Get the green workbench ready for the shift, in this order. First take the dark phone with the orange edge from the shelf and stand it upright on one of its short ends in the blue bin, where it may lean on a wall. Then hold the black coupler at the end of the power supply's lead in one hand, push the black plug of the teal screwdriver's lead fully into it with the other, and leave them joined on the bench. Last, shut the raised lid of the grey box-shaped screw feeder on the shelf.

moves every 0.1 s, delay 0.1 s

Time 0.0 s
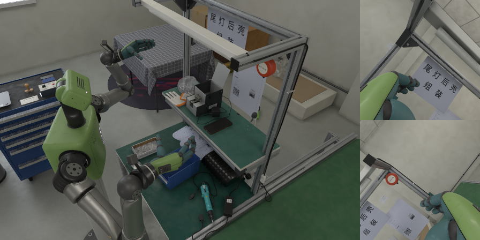C541 R493657408515497599599496485096t515488623i521606624m504606625r487607622l472604602e451746360 L455649559587499451455538419096t515512623i521394624m504394625r487393622l472396602e412737599

hold
Rm500498500
Ri498500500m500481499r500489501l500498501
Ri496500500m500456485r500458494l502476507
Ri495500500m502445462r502436467l506446496
Rm502458456r503449447l507439468
Ri498500500m502482468r502476456l504462454
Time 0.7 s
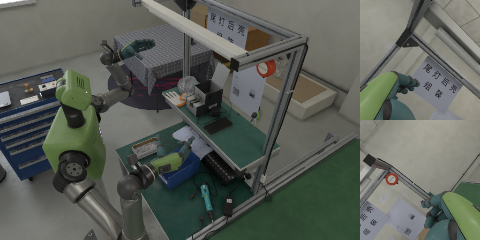C541 R493657408515497599599496485076t515488623i517605624m505553600r488551604l476564606e451746360 L455649559587500451455538419096t515512623i521394624m504394625r487393622l472396602e412737599

Rl502488463
Rm500499494l500500483
Rm500500496r500501495l501500494
Rr500500498 Lm500502500
Rm500500498r500500498 Li498500500m500519499r500511501l500502501
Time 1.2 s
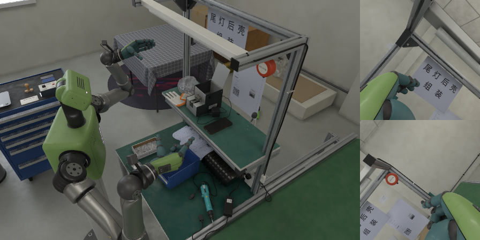C541 R493657408515497599599496485072t515488623i516605624m506544575r490540568l479539560e451746360 L455649559587499451455538419096t515512623i521394624m504394625r487393622l472396602e412737599

Rr500500498 Li496500500m500544485r500542494l502524507
Rr500500498 Li495500500m502555462r502564467l506554496
Lm502542456r503552448l507561468
Li498500500m502518468l504538454
Ll502512463
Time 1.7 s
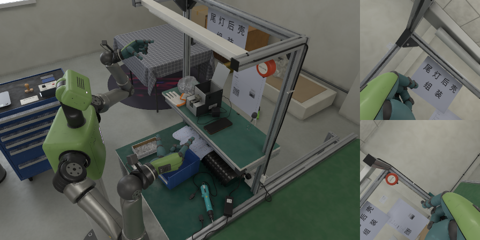C541 R493657408515497599599496485072t515488623i516605624m506544574r490540566l479539559e451746360 L455649559587499451455538419072t515512623i516396624m506455585r490460581l478458587e412737599

Lm500501494l500500483
Lm500500496r500499495
L503501499502501501500l500500498
L509502498505503503500
L519504497511506506500
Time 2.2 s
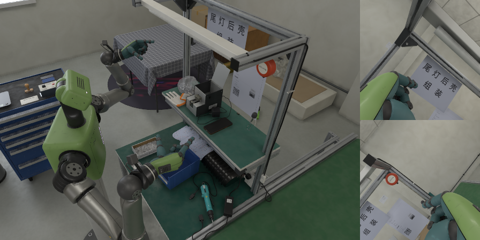C541 R493657408515497599599496485072t515488623i516605624m506544574r490540566l479539559e451746360 L455650558586502450453540421072t515512623i516395624m506456575r490460567l478461560e412737599

L530508494519509509500
L538513489525511510500
L545518484529512511500
L549523481532512510500
L550529478534512509500e509483501
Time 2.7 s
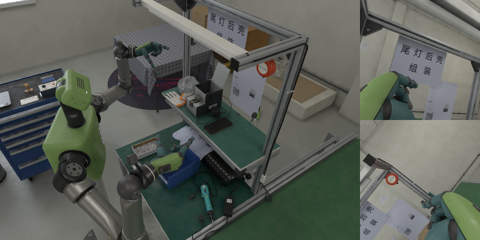C541 R493657408515497599599496485072t515488623i516605624m506544574r490540566l479539559e451746360 L474658552572540444432556453072t515512623i516395624m506456575r490460567l478461560e409733601

L548534475534513507500e521488494
L548538473534513506500e529492489
L546540472534513504500
L544542471534513503500
L542544472533513502500
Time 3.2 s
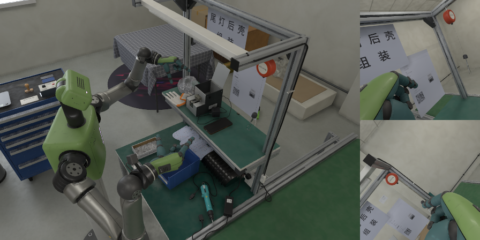C541 R493657408515497599599496485072t515488623i516605624m506544574r490540566l479539559e451746360 L499680540554577466421560510072t515512623i516395624m506456575r490460567l478461560e420726598

L541547472534514501500
L542549471534514501500
L540547472533514501500
L540549472534515500500
L538549473533516500500
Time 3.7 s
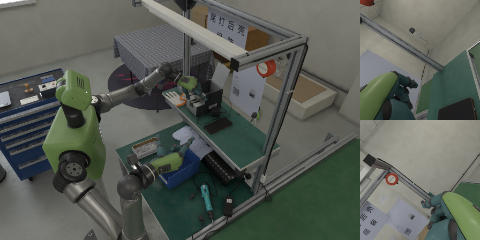C541 R493657408515497599599496485072t515488623i516605624m506544574r490540566l479539559e451746360 L521706527548588506429534562072t515512623i516395624m506456575r490460567l478461560e437726587

L533544476529514500500
L526534481523511500500
L517523488516508500500
L510513493509505500500
L504505497504502500500
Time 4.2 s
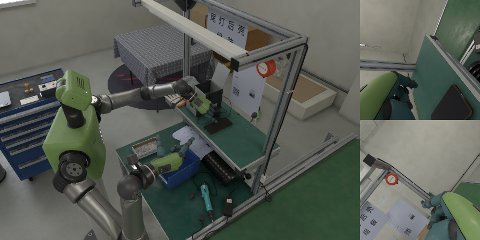C541 R493657408515497599599496485072t515488623i516605624m506544574r490540566l479539559e451746360 L535725518551580532446501584072t515512623i516395624m506456575r490460567l478461560e448726575

hold
hold
L499501500
L500506499t500495501i500504501
L500512498
L500521496t500495501i500504501
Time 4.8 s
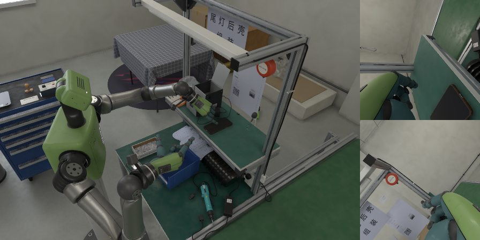C541 R493657408515497599599496485072t515488623i516605624m506544574r490540566l479539559e451746360 L536726517552579533446500584070t515511623i516396624m506456575r490460567l478461560e449726574

L501528495i500503501
L501530496
L501527497t500499500
L501522498
L501518500
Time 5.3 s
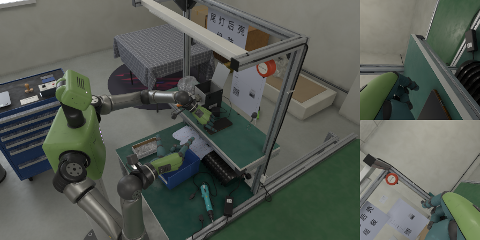C541 R493657408515497599599496485072t515488623i516605624m506544574r490540566l479539559e451746360 L536740515552579533446500584063t515506624i516401626m506456575r490460567l478461560e446734574

L501513501
L501510501
L501506500
L501504500
hold
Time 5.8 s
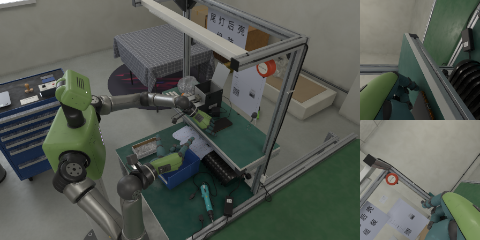C541 R492657408515497599599496485072t515488623i516605624m506544574r490540566l479539559e451746360 L536746515552579533446500584063t514506624i515401626m506456575r490460567l478461560e445737574

Li500499500
Lt501498501
Li500499499
hold
Lt501494501i501502500m500500499r500500499
Lt501487502i501507502m500500497r500500497l501500498
L501502502t501480502i501514502
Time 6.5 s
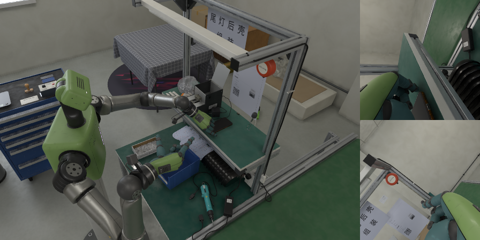C541 R492657408515497599599496485072t515488623i516605624m506544574r490540566l479539559e451746360 L536746515552579534446499584062t514507624i514403626m506456575r490460566l478461560e445737574

Lt502482502m500500497r500500497l501499497
L500503501t502487501m500500497r500500497l501500497
Lt502495500i501504501m500500497r500500497l501500497
Lt502497500i501503501m500500497r500500497l500500498
Lt502491500i501509501m500500497r500500497l500500498
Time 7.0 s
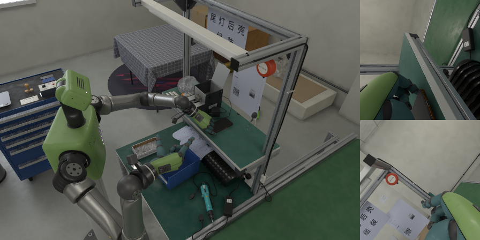C541 R492657408515497599599496485072t515488623i516605624m506544574r490540566l479539559e451746360 L536746515552579533446500584047t513494626i514410627m506456570r490460562l479461556e445737574

L499503499t503490500i501510501m500500497l500500498
L497503498t503489500m500500497r500499497l500499498
L494503496m500500497l500499498
L489503493i502510501m500500497
L486502491m500499498r499499499l500499499
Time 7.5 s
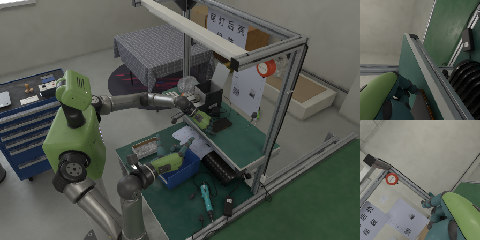C541 R493657408515497599599496485072t515488623i516605624m506544574r490540566l479539559e451746360 L536746515552579533446500584046t512494626i513410628m506456565r491460558l479460553e445737574

L486502490
L486502490
L486502491t503489500r500499499l500499499
L486502491
L486502491
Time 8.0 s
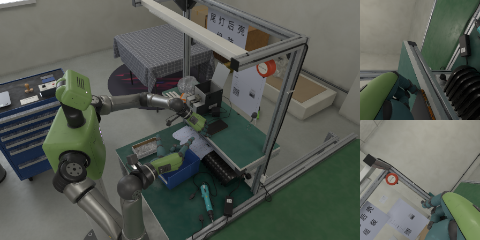C541 R493657408515497599599496485072t515488623i516605624m506544574r490540566l479539559e451746360 L528746510552579533446500584046t512494625i514410628m506455563r490458557l478459551e444738575

L488502491
L491502494t503489500i502511500r500499500
L494502496t502494500i501506500
Lt500499500i500499500r500501500
L498499498500501500500t500500501r500501500
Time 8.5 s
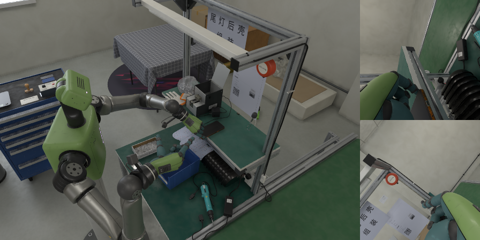C541 R493657408515497599599496485072t515488623i516605624m506544574r490540566l479539559e451746360 L523746507552579533446500584046t513494625i514410627m506455563r490457556l478458551e443739575

L496496497t501500500
L494491496t501499500i500502500
L493487495t502506499i501493499m500501511r500501510l501503509
L494488496t502501500i501500500m500502510r500501509l501503508
L497493498t502508499i501494498m500502508r500501508
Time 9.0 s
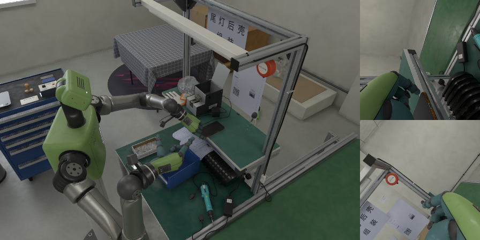C541 R493657408515497599599496485072t515488623i516605624m506544574r490540566l479539559e451746360 L521743505552579533447500585048t513495625i514408627m506456565r490459558l478459552e444738575

L499497499t501506499m500500503r500500502
Lr500500501l500500501
hold
hold
Lm500500501
Lt500502500i502497500m500499512
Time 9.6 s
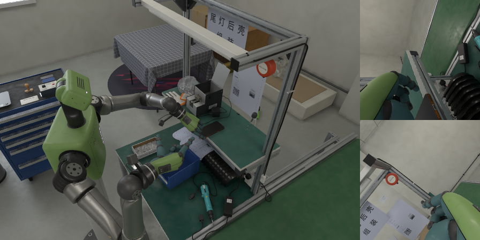C541 R493657408515497599599496485072t515488623i516605624m506544574r490540566l479539559e451746360 L520741505552579533447500585059t515504624i515403625m506457574r490460566l479461559e445737574

Lt500505500i505494500m499489532
Lt500507499i506494500m499460547
Lt500506499i507495499m501441538
Lm501449518
Li502498499m501476502
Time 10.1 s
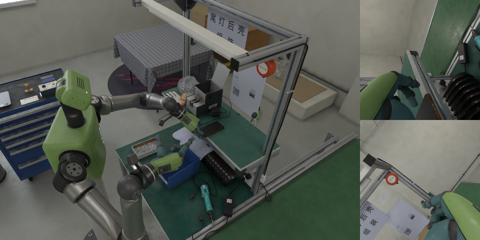C541 R493657408515497599599496485072t515488623i516605624m506544574r490540566l479539559e451746360 L520741505552579533447500585086t515510624i521396625m505422623r490460566l479461559e445737574

Lm500490499
hold
Le500492504
Le499482509
Le499477511
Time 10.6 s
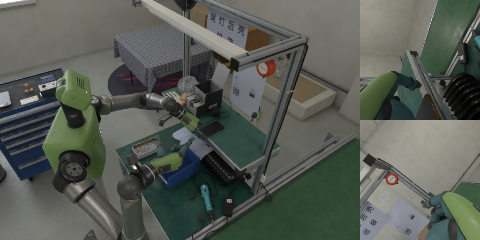C541 R493657408515497599599496485072t515488623i516605624m506544574r490540566l479539559e451746360 L520741504552579533447500585096t515512623i523399626m506394625r490460566l479461559e445736575

Le498476510
Lt500499501i500499500m500502500e498476509
L498500499498499498500t500493501i500504500m500507500
L496499498495499494500t500488501i500509500m500512500
L492500497491498489500t500486501i501510499m500512500e486511511
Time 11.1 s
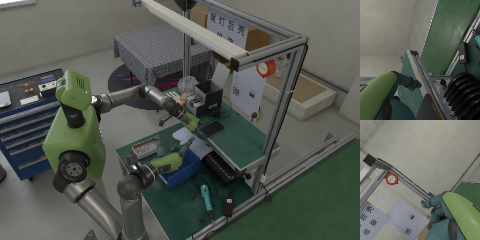C541 R493657408515497599599496485072t515488623i516605624m506544574r490540566l479539559e451746360 L520741504553578533446501584096t515511623i523399626m506396625r490460566l479461559e444725580

L488500495487497484500i501509499m500512500
L487501494484496480500i500510500m500512500
L487503494481495477500t500497498i500513500m500512500
L490506496479495476500t500492499i500512500m500512500
L493509499479494476500t500488500i500512500m500512500
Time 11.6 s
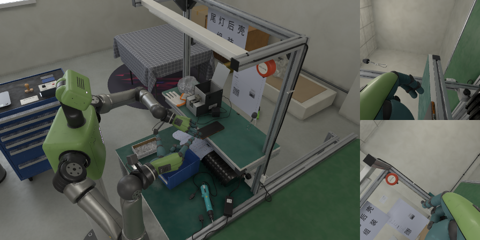C541 R493657408515497599599496485072t515488623i516605624m506544574r490540566l479539559e451746360 L515741501571568520446533578067t515496625i524415626m506414625r490460566l479461559e433738586

L496511501479494477500t500488500i500505500m500505500
L498512501479494478500t500489500i500504500m500505500
L500513502480493479500t500495499i500504499m500504499e464561466
L501513503481493480500t500501500i500501500m500501500
L503511503481494481500t500498500m500501500
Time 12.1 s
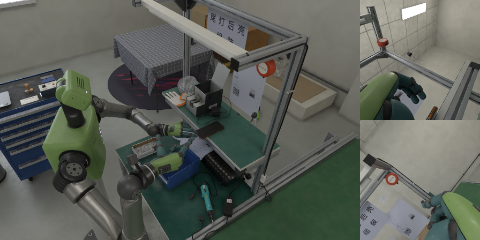C541 R493657408515497599599496485072t515488623i516605624m506544574r490540566l479539559e451746360 L513744500594534506467583545037t515480624i524429625m506427625r490460566l479461559e414770577

L505511504479493482500t501490499i499504499m500504499r500500499l500500499e478540452
L507510504479494484500t500497500i500500501m500501500r500500501l501500500
L509507505482495486500t500493499i500504499m500504499r500500499
L511504507486496488500t499503501i501498501m500498501r500500501l500500501
L512501508492498492500i500498500
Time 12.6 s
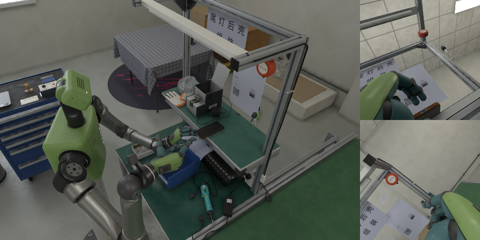C541 R493657408515497599599496485072t515488623i516605624m506544574r490540566l479539559e451746360 L516748502599509508490599512030t516476624i523430625m506430625r490460566l479461559e405788556

L513500509496499496500
L512501509498499499500
L510500507
L507500505
L504500503
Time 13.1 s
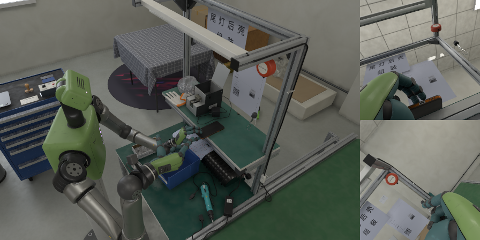C541 R493657408515497599599496485072t515488623i516605624m506544574r490540566l479539559e451746360 L523748507599500511500600500034t515478624i524429626m506429625r490460566l478461560e410787554

L502500501
hold
hold
L500499500t500495500i500505500m500505500
L500498500t500494500
L500497500i500506500m500505500
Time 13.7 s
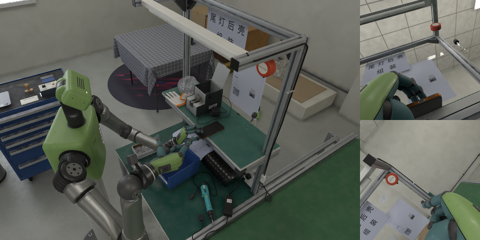C541 R493657408515497599599496485072t515488623i516605624m506544574r490540566l479539559e451746360 L524748508599500511500600500030t515476625i524431626m506431625r490460566l478461560e411786554

L500497500t500495500i500506500m500505500
L500497500t500495500i500506500m500505500
Rt500503501i500498501 L500497500i500506500m500505500
R501503500501497503500t500508501i500492501 L499496500501500499500t500495500i500506500m500505500
R503507500503493508500t500511501i500489501 L497495498503500497500t500495500i500506500m501505500
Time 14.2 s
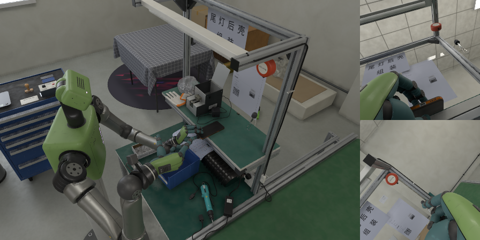C541 R493657408514497599599496486070t515489623i516604624m506544574r490540566l479539559e451746360 L524746508599500511500600500014t515468625i524440626m506439625r490460566l478461560e411786554

R505514500506487514500t500512501i500488501 L494491495504500494500t500500499i500506500m501505500
R507521500508482520500t500512500i500487500 L489487493504500493500i500506500m500506500
R509526500511479525500t500512500i500487500 L483486488504500495500i500505500m500506500
R509529501513477529500t500511500i500488500e501515514 L479486484502501497500m500503500
R509532501515476531500t500511500i500495500e500519518 L478485483499503501500t502482495i498508496m499506496r500500498l500500499
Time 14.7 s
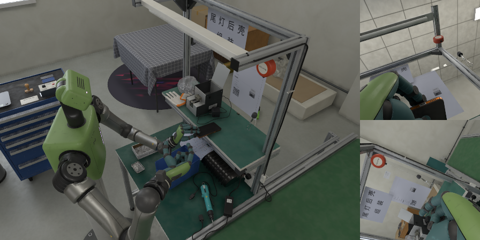C541 R495667408488481597594531517040t515508625i516583625m506544574r490540566l479539559e451749363 L518740503599490511509599507008t515471624i524447626m506447626r490460566l478461560e411786556

R509533502517476531500t500503500i500495500e497523519 L480485483496506505500t504467487i496514492m499511492r500500497l501500497
R507532503518478530500t500502500e494526520 L485485485492509509500t506457479i495519489m498516489
R507532504518479531500t500502500e492528522 L489484487490511512500t505460480i495520489m498515490r500500497l501499497
R506533504519479531500t500503500 L492484488489513513500i495521489m497516490r500500497l501499497
R505533504520480531500t500507499i500492499m500500499r500501499 L493483488489514514500r500500497e507497501
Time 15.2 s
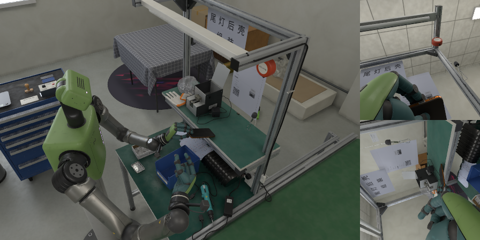C541 R499683409474438574546559566030t515515625i516577625m506544574r490540566l479539559e448762374 L509733494600506496494600494003t515466624i523447625m507449624r490460563l479461556e406789551

R505533505520481533500t500501500i499499500m501500500r500501500 L493483489489514514500r500500497l500500498e515492508
R504534505520483534500 L493485489489513515500r500500497l500500498e519488512
R503536505520485536500t500498500m500500501 L494486489488513515500e522485513
R503538506519488537500 L495486490488513516500i495521490r500499497l500499498
R503538506517491537500 L496488492489513516500
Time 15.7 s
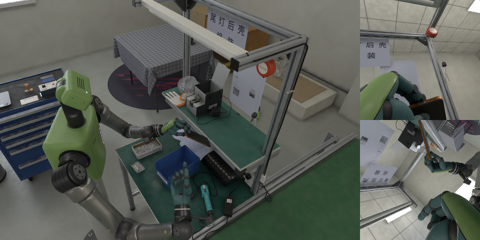C541 R502701410508408538487537592027t515517624i515576625m506544574r490541566l479539559e436781387 L505725487590529468463591479003t515466624i523448625m506448624r491460559l479460553e414785555

R503540506517493539500e448527503 L496489493489512516500
R503539506516494539500e447521496 L497492494488511517500
R504540506516494538500e451516499 L499494496488510518500r499499499l500499499
R504539507516495537500e455512503 L501499501489508518500
R504538507518496538500e457509501 L503503505490506519500
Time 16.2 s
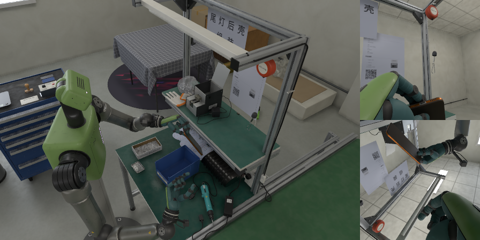C541 R507723412567428515465487593028t515517624i515576625m506544574r490541566l479539559e409794391 L503722484568546444432568473003t514466624i523448626m506449624r490458556l478459551e425776559

R505537507519497537500 L504508509491504521500
R506536507520498537500 L505513514492501521500
R506536507521500538500 L505519520493499520500
R507533507520502537500 L503522524495497519500
R509533507520503536500 L502525527497495518500
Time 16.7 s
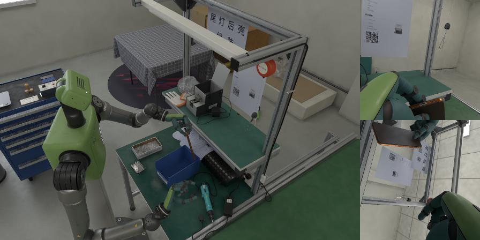C541 R511745416599487501490436576028t515517624i515576625m506544574r490541566l479539559e389795385 L505730491546559434411533467003t514466624i523448625m506448624r490458556l478458551e428771564

R509533506520504536500 L500526527500494516500
R510536506520505537500e535450427 L498528529502493515500
R512539504519506538500e541457453 L497527529503492514500
R513543505519505541500 L496528530505491514500
R513545505519503541500 L495528528507491513500
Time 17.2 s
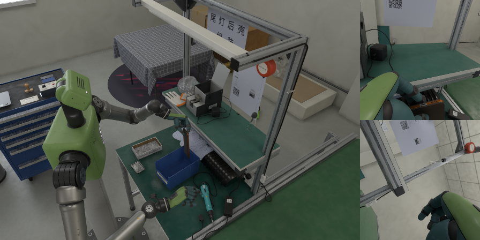C541 R516768420584554502547425547028t515517624i515576625m506544574r490541566l479539559e399775351 L504745507535572441411507455002t513466624i523449625m506448624r490458556l478458551e423770570

R513546504519502539500 L495528528508492512500e492493514
R514545505520501538500 L495526527507493511500
R515548506521500538500 L495523524507493510500t508461480i496518491r500499500
R514548506521500536500 L497518518506494508500
R513547505521501533500 L498512512504496505500
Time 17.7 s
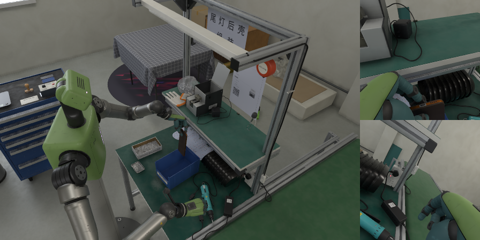C541 R522796423529591529590464523028t515517624i515576625m506544574r490541566l479539559e419762346 L501760521527586456418496443002t513466624i523449625m506448624r490458556l478458551e418768577

R513543505519502529500 L499506507502498503500
R510534504515503523500 L499502503
R506523504510502515500 L500500501
R502511502505501507500
R501503500502501502500
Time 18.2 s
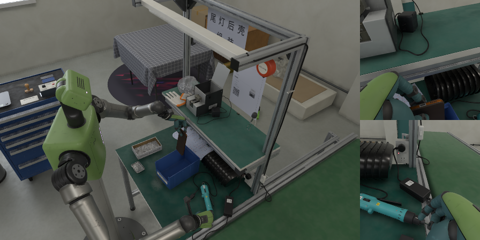C541 R525814426492584553599499515028t515517624i515576625m506544574r490541566l479539559e432761353 L500762524524588459420495440002t513466624i522449625m506448624r490457556l478458551e417767578

R500500500
R499500501500500500500
hold
R500500500
L500502499501500499500
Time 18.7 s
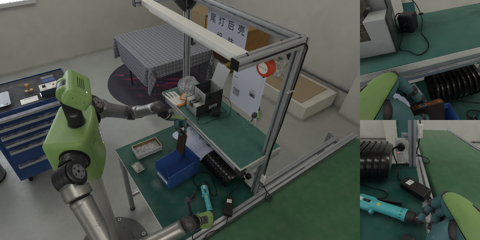C541 R525814426492584554599500515028t515517624i515576625m506544574r490541566l479539559e432762354 L500762524525588459420495440002t513466624i522449625m506448624r490457556l478458551e417767578

L502508497502499498500
L504516495503498496500
L507524494505497494500
L510529495505497494500
L513532498502498497500
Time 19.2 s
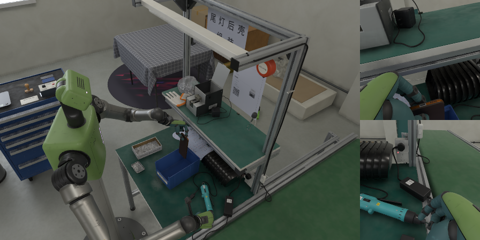C541 R525814426492584554599500515028t515517624i515576625m506544574r490541566l479539559e432762354 L503771522532588466422504438002t513466624i522449625m506448624r490457556l478458551e415770576

L515534503500498500500e493507496
L515534505499499502500e494504498
L513532506e494505498
L510530505499500501500e493505497
L506525504e494505498
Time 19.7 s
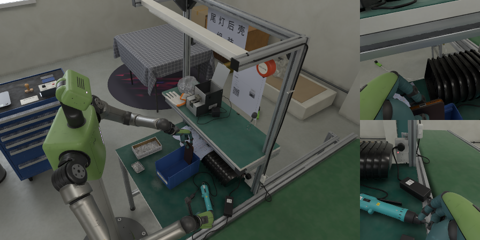C541 R525814426492584554599500515028t515517624i515576625m506544574r490541566l479539559e432762354 L510787524532588466423504436002t513466624i522449625m506449624r490457556l478458551e411774573

L503520502
L501513501499500500500
L500508500
L500505500t505477491i498510495m499510494
Lt500498500i500501500m500501500
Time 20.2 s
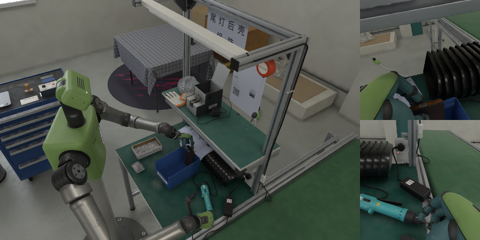C541 R525814426492584554599500515028t515517624i515576625m506544574r490541566l479539559e432762354 L512797525531588465423502436002t513466624i522449625m506449624r490457556l478458551e409777572

Lt500501500i500499500m500499500
Lt499501500i500499500m500498500
Lt500501499i500498499m500498499
Lt500502499m500497500
Lt500506500i500489500m500491501r500502502l500501501
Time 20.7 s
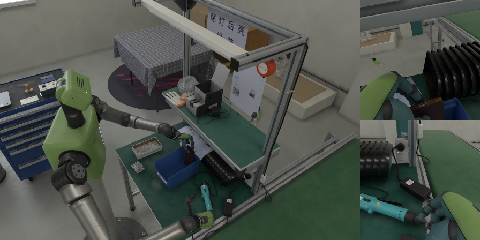C541 R525814426492584554599500515028t515517624i515576625m506544574r490541566l479539559e432762354 L512797525532588465423502436008t514469624i522446626m506446624r490457556l478458551e409777572

Lt501507500i501487500m500489501r500501504l500502505
Lt501503500i501490500m500491501l500501504
Lt501499501i501496500m500495501r500501506l500501503
L500498500r500501505l501502503
L500494500r500501505l501501503
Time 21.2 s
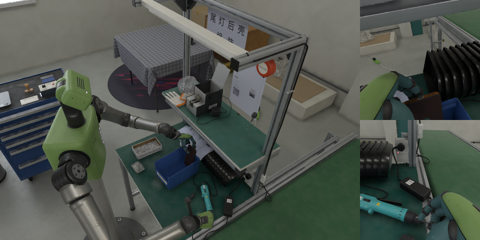C541 R525814426492584554599500515028t515517624i515576625m506544574r490541566l479539559e432762354 L512798525532588465423502436025t515474624i523434625m506434625r490459562l478460555e409777572

L500487500t500499500r500500502
L500480500r500500502l501500502
L498476499r500500501l500500502
L494473496
L491473493e508494503
